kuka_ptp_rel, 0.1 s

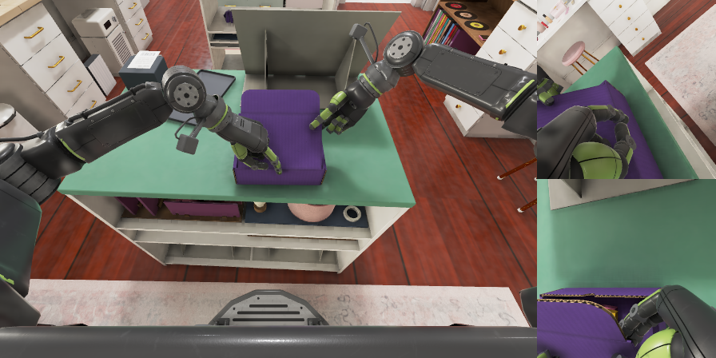R joints 89 41 -93 75 127 -72 68, 510 -107 846, -52 78 -34, 51 -3 -86, 5, tips 15 33 124, 23 55 125, 6 52 125, -10 42 57, -21 41 52. L joints 69 36 -69 103 92 -68 -30, 432 39 796, 3 0 -100, 2 100 0, 0, tips 33 -78 94, 30 -111 121, 5 -40 64, -10 -38 59, -22 -38 54. Torso joints 262. Base. Head 0 55. Camera 94 0 1225, 57 0 -82, 0 -100 0

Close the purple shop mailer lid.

R: GRIP(0.0)
L: PTP_REL {A1 0.49, A2 -0.12, A3 0.28, A4 -0.03, A5 0.35, A6 -0.47, A7 0.26}
